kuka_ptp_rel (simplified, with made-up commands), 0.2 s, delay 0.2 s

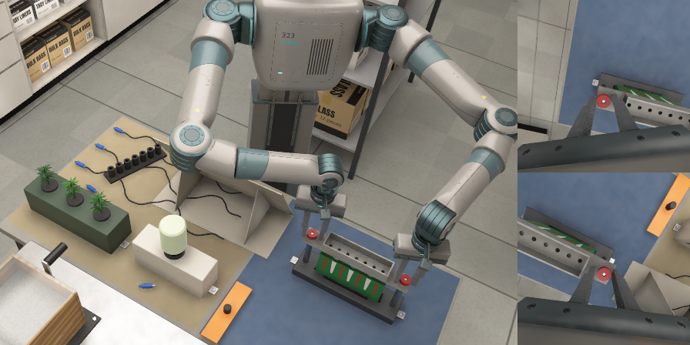R joints 80 15 -93 101 -100 86 102, 540 18 170, -1 0 -100, -25 -97 0, 38. L joints 83 36 -93 82 85 -82 -143, 688 249 171, -1 0 -100, -17 -99 0, 38. Torso joints 819. Base. Camera 1429 -275 1414, -66 9 -74, 6 100 7

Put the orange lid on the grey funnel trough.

R: PTP_REL {A1 0.81, A2 2.92, A3 0.63, A4 -0.63, A5 1.01, A6 0.19, A7 -3.65}
L: PTP_REL {A1 0.94, A2 2.21, A3 0.58, A4 -0.53, A5 0.86, A6 -1.03, A7 2.06}
SET_torso({t1 2.3})
